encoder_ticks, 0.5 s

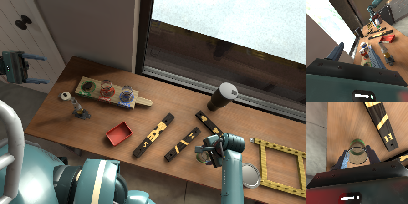R joints 97 119 -103 105 -95 85 -122, 202 -596 58, -2 0 -100, 94 33 -2, 53. L joints 42 50 -45 104 144 -51 54, 440 74 217, 0 -100 0, -65 0 -76, 76. Torso joints 288. Base. Camera 65 -269 783, 45 -11 -89, 4 -99 14
3151,3400,878,3248,963,3018,660,53,2523,2617,1540,3234,3686,1463,2668,76,288,0,0,2048

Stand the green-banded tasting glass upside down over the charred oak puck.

3174,3372,981,3315,1045,3146,753,51,2524,2617,1540,3234,3686,1463,2668,76,287,0,0,2048
